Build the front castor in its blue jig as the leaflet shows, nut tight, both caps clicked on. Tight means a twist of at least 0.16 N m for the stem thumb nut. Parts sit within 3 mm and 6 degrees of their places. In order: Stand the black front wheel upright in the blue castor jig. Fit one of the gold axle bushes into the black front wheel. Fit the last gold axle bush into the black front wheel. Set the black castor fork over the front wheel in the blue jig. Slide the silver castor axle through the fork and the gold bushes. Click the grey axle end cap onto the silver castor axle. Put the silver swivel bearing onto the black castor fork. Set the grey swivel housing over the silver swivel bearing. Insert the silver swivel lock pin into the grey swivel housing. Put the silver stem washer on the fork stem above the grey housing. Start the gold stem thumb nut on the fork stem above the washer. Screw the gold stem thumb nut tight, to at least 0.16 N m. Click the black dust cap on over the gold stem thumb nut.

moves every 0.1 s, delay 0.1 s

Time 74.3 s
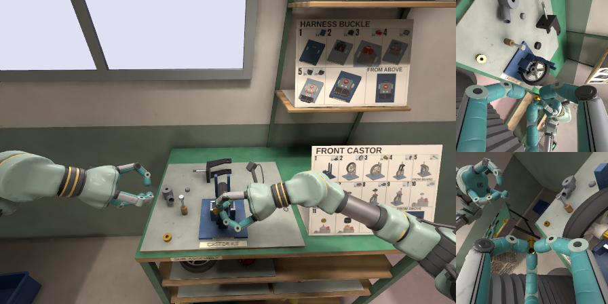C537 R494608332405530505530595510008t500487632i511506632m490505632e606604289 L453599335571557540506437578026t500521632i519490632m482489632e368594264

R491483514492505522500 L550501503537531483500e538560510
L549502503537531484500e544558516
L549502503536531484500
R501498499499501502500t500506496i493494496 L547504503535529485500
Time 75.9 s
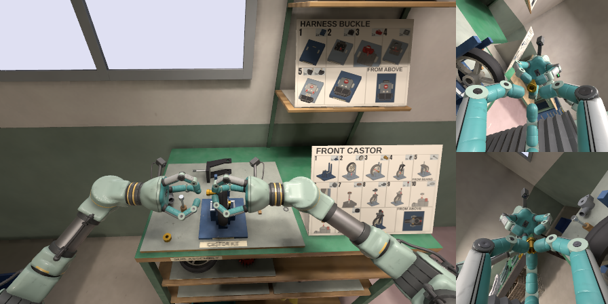C537 R491603337401507510507600500009t500487632i512505633m490505632e601613286 L484602337600504502504400505026t500521632i519490632m482489632e395622276

L514498501
L514498499
hold
L506498498
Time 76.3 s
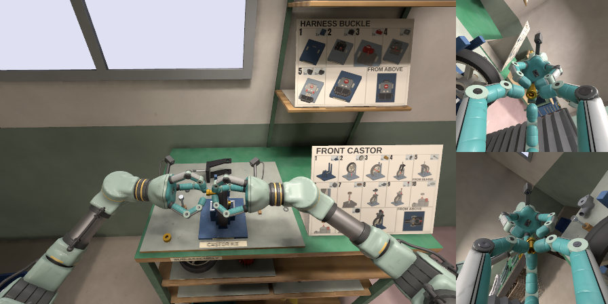C537 R491603337401507509507600500008t500487632i511505632m490505632e601613286 L487602338600503497503400505026t500521632i519490632m482489632e398622279

hold
hold
hold
Lt500496500i497502500m504502500
Lt500495500i492504500
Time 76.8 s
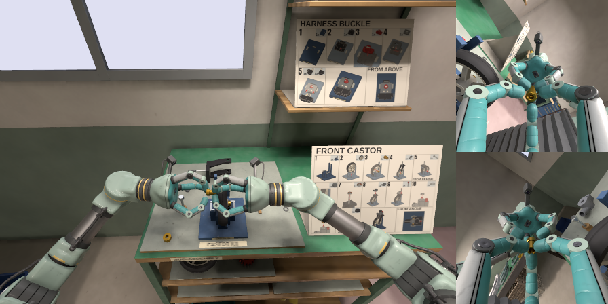C537 R491603337401507510507600500008t500487632i511505632m490505632e601613286 L488602338600503497503400505025t500520632i518490632m482490633e398622280

Li496502500m504502500
Lt500496500i496502500m504502500
Li497502500m504502500
Lt500497500m504502500
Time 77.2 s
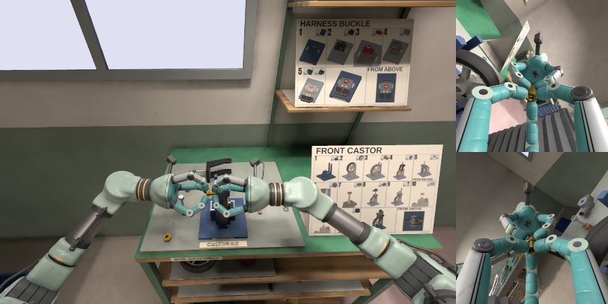C537 R491603337401507509507600500008t500487632i511505632m490505632e601613286 L488602338600503497503400505014t500515632i513493633m487492633e398622280

Lt500501500i498501499m502501499
Lt500499499i496502497m504502497
Lt500499498m504502496
Lt500497499i495503497m505503497
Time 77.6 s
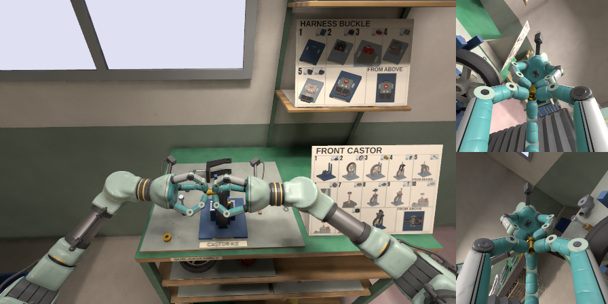C537 R491603337401507510507600500008t500486632i511505632m490505632e601613286 L488602338600503497503400505012t500514632i513493632m488493632e398622280

Lt500497499i494503497m506503497
Li493503496m506504496
Lt500496498i492504495m507504495
Lm507505495
hold
Rt500505497i494496496m505496496
Rt500502499i498499499m502499499
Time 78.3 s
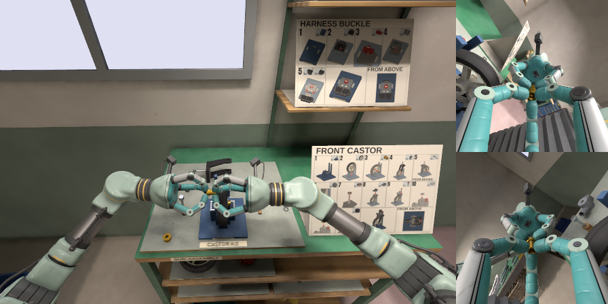C537 R491603337401507510507600500009t500486631i511505632m490505632e601613286 L488602338600503497503400505012t500514632i512493633m488493632e398622280

Rt500499500i501500500m499500500
Rt500498500i502501500m498501500
Rt500496500i503501500m497502500
Rt500496500i503502500m497502500
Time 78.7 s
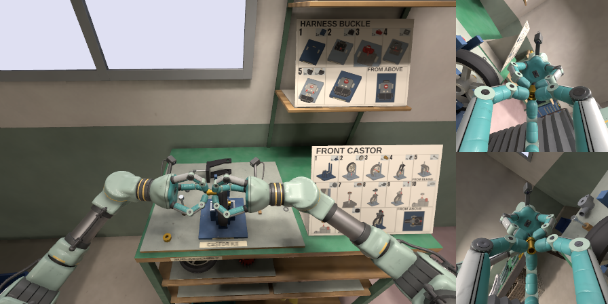C537 R491603337401507509507600499013t500484632i513506632m488506632e601613286 L488602337600503497503400505012t500514632i512494633m488493632e398622280

Rt500494500i505504500m494504500
Rt500497501
hold
hold
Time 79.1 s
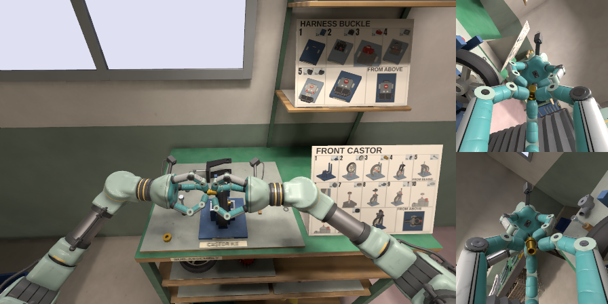C537 R491603337401507509507600500025t500479633i518510632m482510632e601613286 L488602338600503497503400505012t500514632i512494633m488493632e398622280

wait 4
R502498498
R507498497
R516497496
R527496495
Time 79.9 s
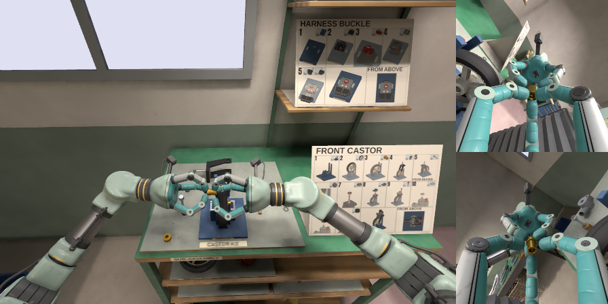C537 R492603337401507510507600500025t500479633i518510632m482510632e602612285 L488602338600503497503400505012t500514632i512494633m488493632e399622280

R538495494500501498500 L500500500500500501500
R550495492500502492500 L498509505498496503500
R560494491499504485500 L495520511496491505500
R567493490499506479500 L492532519494486508500
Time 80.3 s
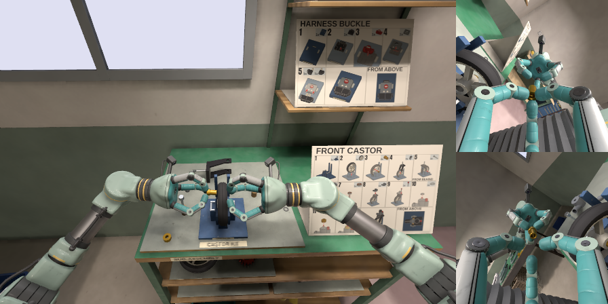C537 R506602335402513512513599499025t500479633i518510632m482510632e613607280 L487605339600505500505400507012t500514632i512494633m488493632e398622279

R570493488498508474500 L490541524493482510500
R571493488498508472500 L489548525492479511500
R571493488498509470500 L490551522492478511500
R571494488498509470500 L493548516493480510500
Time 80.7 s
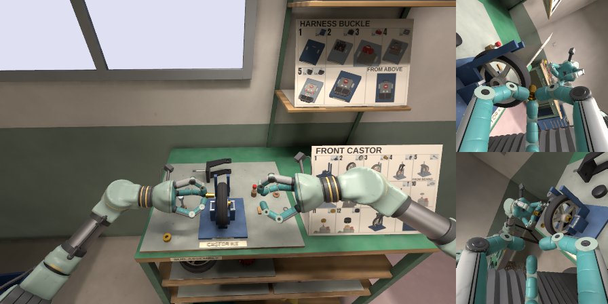C537 R527601332410540519540592495025t500479633i518510632m482510632e629589272 L484619347597516519513402517012t500514632i512494633m488493632e396624275

R571494488498509470500 L498542511495483508500e506513485
R571494488498509470500 L504533507497489505500
R570494488497509470500 L509524505498494503500
R570494489497509470500 L508514504
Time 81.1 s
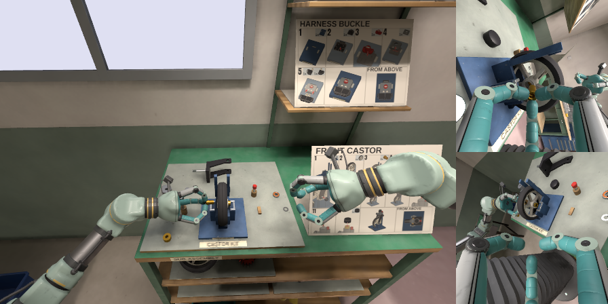C537 R549600329429566525566575488025t500479633i518510632m482510632e638574263 L484631351592524531517404523012t500514632i512494633m488493632e398628271

R569494489497509470500
R568494489498509470500
R565494489498508471500 L500499499
R557494490498507474500
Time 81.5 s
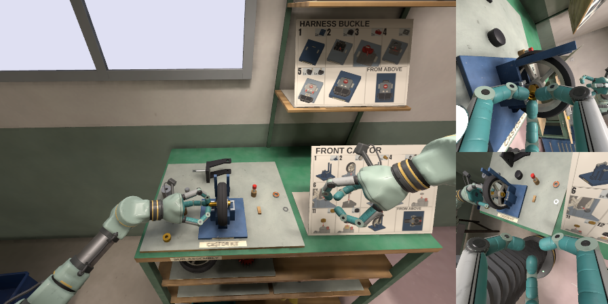C537 R571600326456585529584551480025t500479633i518510632m482510632e641565256 L486633352592525532517404524012t500514632i512494633m488493632e399629271

R546495492498506479500
R530497494499504486500
hold
R506498498
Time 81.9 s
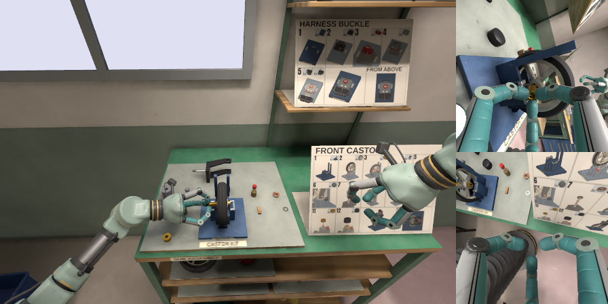C537 R583599324473592530590535474025t500479633i518510632m482510632e642561254 L486633352592525532517404524012t500514632i512494633m488493632e399629271

hold
hold
Li491503495m507504496
hold
R499499499
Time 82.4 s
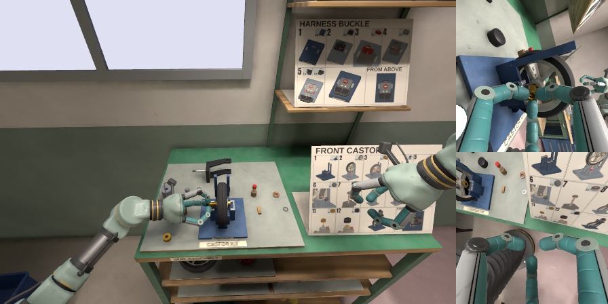C537 R584599324474592530591534474025t500479633i518510632m482510632e642561254 L486633352592525532517404524012t500514632i512494633m488493633e399628271

R498499499
R497500499 L498499499
Lt500495497i492503495m508504495
hold
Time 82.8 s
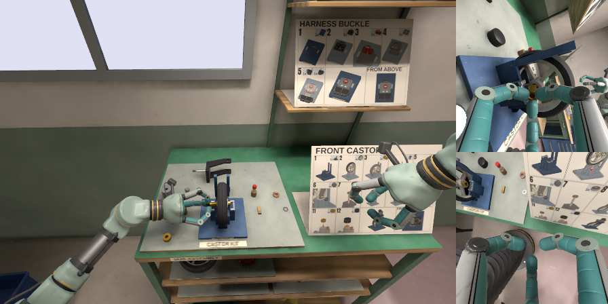C537 R584599324474592530591534474025t500479633i518510632m482510632e642561254 L486633352592525532517404524011t500514632i512493633m488493633e399628271

hold
hold
L500497500500501499500
hold
L501496500500501498500
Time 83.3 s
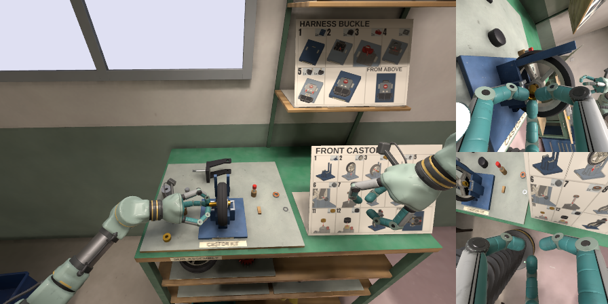C537 R584599324474592530591534474025t500479633i518510632m482510632e642561254 L486633352592524532517404524011t500514632i512493633m488493633e399628272

L502497499500501499500
L502497498
L501498497
L500497497501501499500
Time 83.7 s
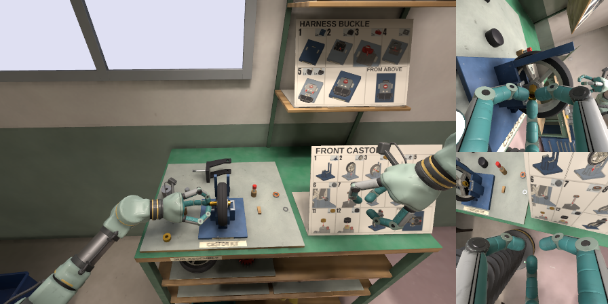C537 R584599324474592530591534474025t500479633i518510632m482510632e642561254 L486632352592524531517404524011t500514632i512493633m488493633e399628272

L500498497501502499500
L500498498501503498500
L500498499501503498500
L501499499501504497500t500496497i493504495m509504494
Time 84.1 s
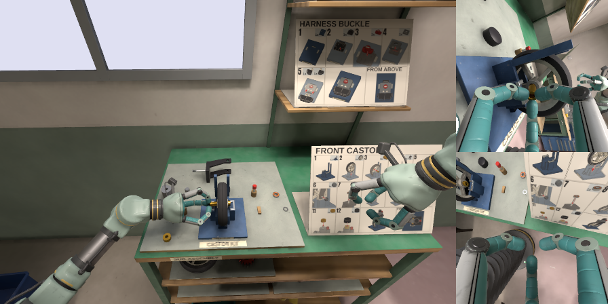C537 R584599324474592530591534474025t500479633i518510632m482510632e642561254 L486632351593522529516404523011t500514632i512493633m488493633e400629272

L501499500501504497500
L502499500
L502499500500503498500
L502500500
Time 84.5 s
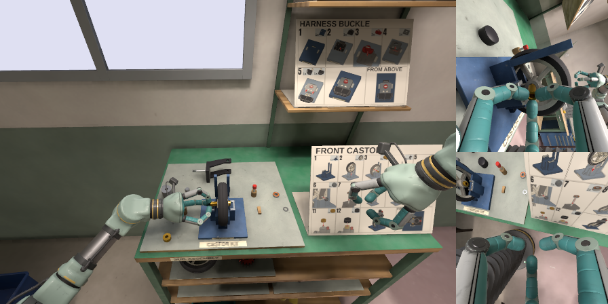C537 R584599324474592530591534474025t500479633i518510632m482510632e642561254 L487632351595520526514403521011t500514632i512493633m488493633e401629273

L502500501
hold
hold
hold
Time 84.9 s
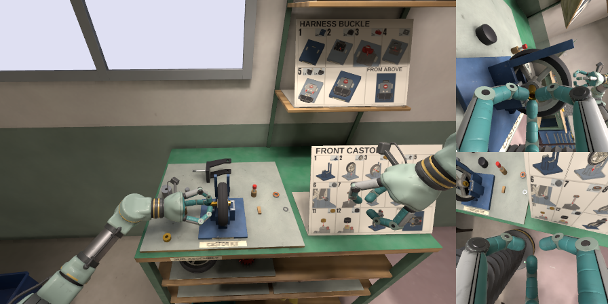C537 R584599324474592530591534474025t500479633i518510632m482510632e642561254 L488632352595519524514403521011t500514632i512493633m488493633e402629274

Lt500497498i495503497m506503496
Lt500499500i498501499m502501499
Lt500501500i501500500m499500500
Lt500502500i502499500m498499500
Lt500504500i503498500m496498500
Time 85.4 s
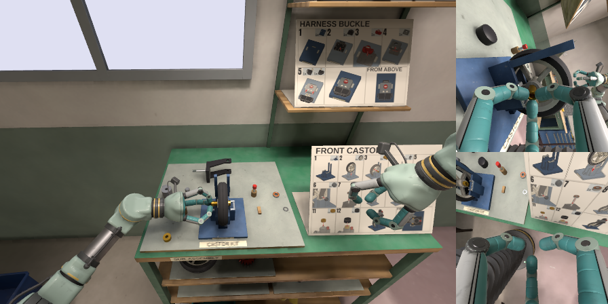C537 R584599324474592530591534474025t500479633i518510632m482510632e642561254 L488632352595519524514403522012t500514632i512493633m488493633e402629274

Lt500504500i504498500m496497500
Lm497498500
R499498499
Li501498500
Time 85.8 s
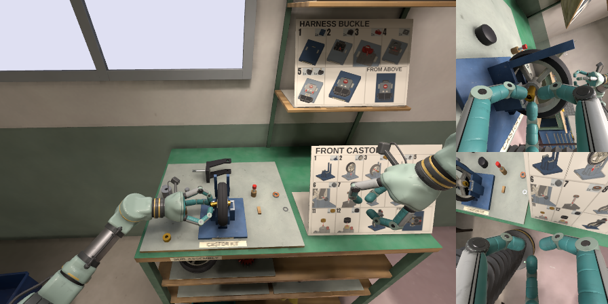C537 R584599324474592530591534474025t500479633i518510632m482510632e642561254 L488632352595519524514403521020t500518632i516492632m484491633e402629274

Li501498500
L498499499
L494498497501500501500
L490497496503501501500i501498501
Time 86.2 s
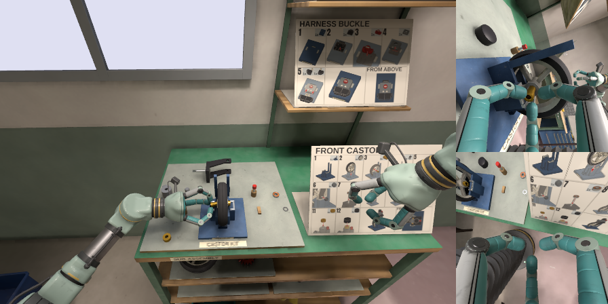C537 R584599324474592530591534474025t500479633i518510632m482510632e642561254 L488632352595519524514403521021t500519632i516491632m483490633e402629274

L491497494509503503500
L494499493515506506500
L498500492522509509500i500501500
L500501492525511511500
